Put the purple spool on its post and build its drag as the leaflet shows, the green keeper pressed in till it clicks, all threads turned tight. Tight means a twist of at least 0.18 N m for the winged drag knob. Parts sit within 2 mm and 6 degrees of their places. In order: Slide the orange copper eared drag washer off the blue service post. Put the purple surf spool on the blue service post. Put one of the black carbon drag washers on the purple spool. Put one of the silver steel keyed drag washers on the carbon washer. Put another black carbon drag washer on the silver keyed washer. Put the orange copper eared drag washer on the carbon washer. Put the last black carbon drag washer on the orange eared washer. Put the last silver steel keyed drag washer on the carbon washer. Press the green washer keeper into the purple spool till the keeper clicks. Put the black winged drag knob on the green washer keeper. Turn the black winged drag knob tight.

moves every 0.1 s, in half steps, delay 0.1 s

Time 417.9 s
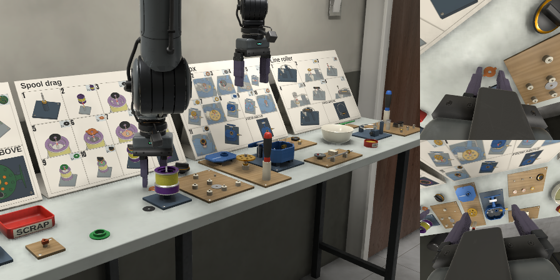C516 R534558615500600500575500566094e599456621 L468612545500600500600500498035e482533459

L500510500500512500489
L500506500
hold
hold
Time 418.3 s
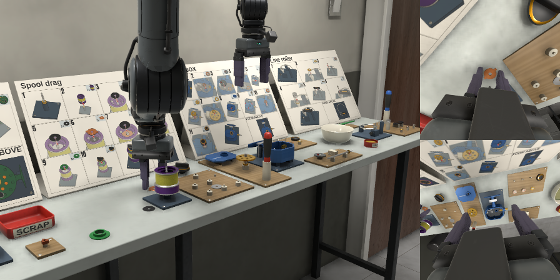C516 R533558615500600500575500566094e599456621 L467613545500600500599500488027e481533459

hold
hold
L503488500500500500497
L504468499500502500500
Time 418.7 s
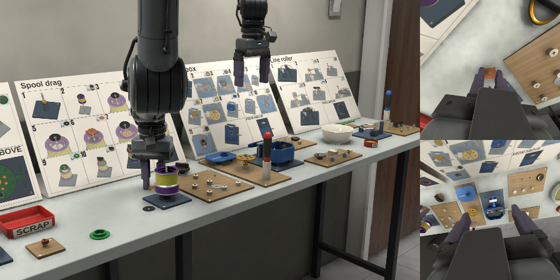C516 R533558615500600500575500566094e599456621 L468613545500600500599500488026e481533459

L503442495500508500500
L507420486500516500500
L512414474500520500500
L520420459499524498500
